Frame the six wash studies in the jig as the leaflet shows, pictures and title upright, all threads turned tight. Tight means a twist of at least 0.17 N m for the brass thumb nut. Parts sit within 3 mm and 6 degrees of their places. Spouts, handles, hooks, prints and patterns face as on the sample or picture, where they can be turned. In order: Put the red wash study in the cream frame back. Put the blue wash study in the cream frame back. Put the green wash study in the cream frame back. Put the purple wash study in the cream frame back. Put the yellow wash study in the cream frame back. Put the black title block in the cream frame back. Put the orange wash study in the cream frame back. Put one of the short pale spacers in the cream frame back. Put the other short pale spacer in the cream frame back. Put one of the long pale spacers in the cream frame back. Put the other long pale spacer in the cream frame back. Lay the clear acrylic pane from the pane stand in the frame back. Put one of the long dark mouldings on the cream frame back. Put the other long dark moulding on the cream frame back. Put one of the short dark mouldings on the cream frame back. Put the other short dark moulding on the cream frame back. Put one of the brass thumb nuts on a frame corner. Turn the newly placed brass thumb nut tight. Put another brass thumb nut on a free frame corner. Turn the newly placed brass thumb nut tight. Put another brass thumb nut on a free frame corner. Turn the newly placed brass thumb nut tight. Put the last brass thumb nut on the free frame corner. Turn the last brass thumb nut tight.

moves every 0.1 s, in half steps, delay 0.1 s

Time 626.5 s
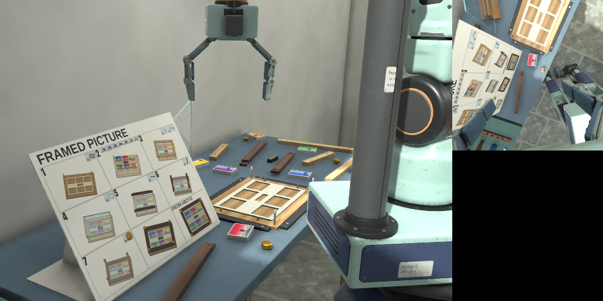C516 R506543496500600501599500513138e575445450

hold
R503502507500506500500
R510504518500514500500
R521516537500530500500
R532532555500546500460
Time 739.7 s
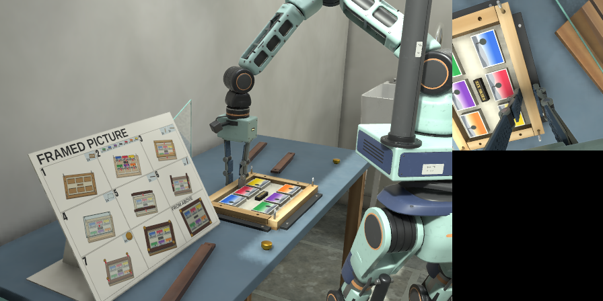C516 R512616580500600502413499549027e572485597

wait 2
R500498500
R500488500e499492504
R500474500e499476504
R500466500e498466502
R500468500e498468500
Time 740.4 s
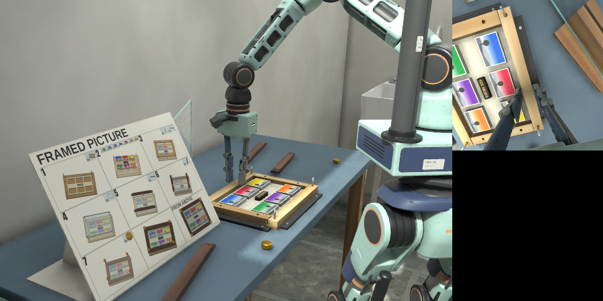C516 R512611580500600502413499549027e572480598

R500480500e500480500
hold
hold
hold
hold
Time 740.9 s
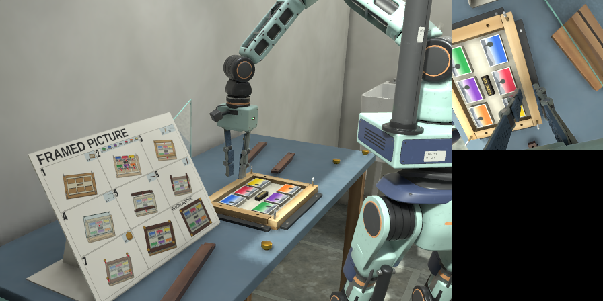C516 R512609580500600502413499549027e572478598

R502486514500498500500
R507470533500496500500
R513442561500494500500
R520418584500490500500
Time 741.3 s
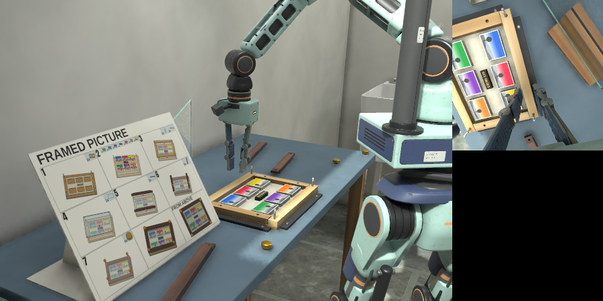C516 R514602587500600502412500547027e578474601

R524396609500488500500
R528382625500486500500
R531378630500486500500
R531380632500486500500
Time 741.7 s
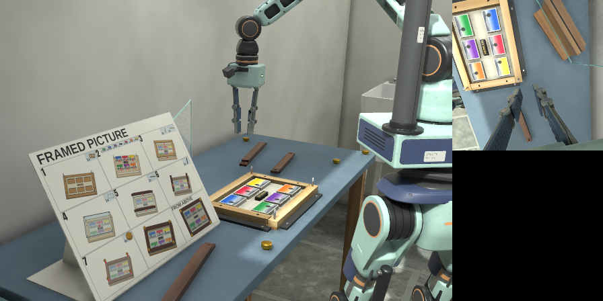C516 R520578612500600502408499538027e597465607

R529398630498486500500
R529418630498486498500
R529448630500488498500
R529474630502488500500
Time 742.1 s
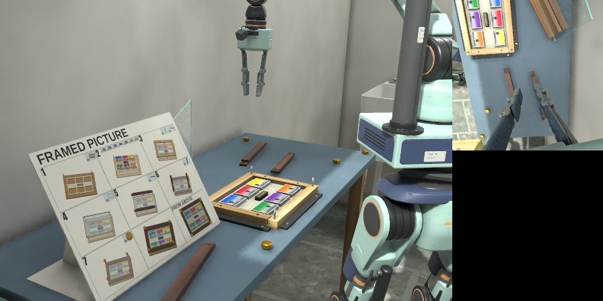C516 R527559640500600500404500529028e607465613

R529490632500486500500
R529498630500486500500
R529502630502488500500
R530502628502488500500
